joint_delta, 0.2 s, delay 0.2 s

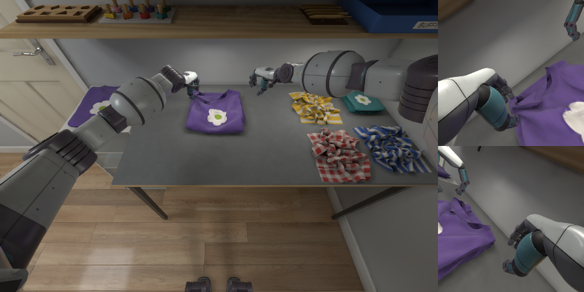R joints 100 34 -114 61 -68 10 167, 967 -203 903, 25 14 -96, 84 45 29, 40, tips 21 27 153, 30 88 154, 5 88 154. L joints 71 29 -59 72 32 -44 34, 943 135 892, 24 -6 -97, -95 19 -25, 41, tips 22 -27 153, 30 -88 154, 6 -88 154. Torso joints 523. Base. Head 0 54. Camera 156 0 1488, 58 0 -81, 0 -100 0

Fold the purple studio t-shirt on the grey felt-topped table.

R501499497501499499502501t500500500i500501501m500499500 L486443511489398443590501i500500500 B500500500 E500500
